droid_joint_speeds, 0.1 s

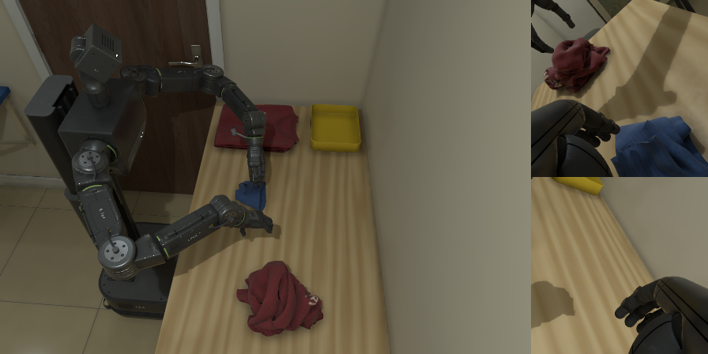R joints 76 63 -77 104 77 -56 12, 555 -247 162, 1 0 -100, 86 50 0, 61, tips 13 2 104, 18 76 105, 4 76 105, -11 77 102, -23 78 91. L joints 70 36 -78 92 93 -58 -34, 517 52 95, 0 0 -100, -14 99 0, 81, tips 13 11 103, 17 -87 105, 3 -89 105, -11 -90 102, -23 -88 85. Torso joints 705. Base. Camera 641 -968 1265, -5 65 -76, 100 8 1

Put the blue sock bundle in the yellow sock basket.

[0.00, 0.00, 0.00, 0.00, 0.00, 0.00, 0.00, 0.24, 0.000, 0.000, 0.000, 0.000, 0.000, 0.000, 0.000, 0.000, 0.000, 0.000, 0.000, 0.000, 0.000, 0.000, 0.000, -0.04, -0.22, 0.01, -0.23, 0.16, -0.16, -0.47, 0.00, 0.000, 0.000, 0.000, 0.000, 0.000, 0.000, 0.000, 0.000, 0.000, 0.000, 0.000, 0.000, 0.000, 0.000, 0.000, 0.000, 0.000, 0.000, 0.00]
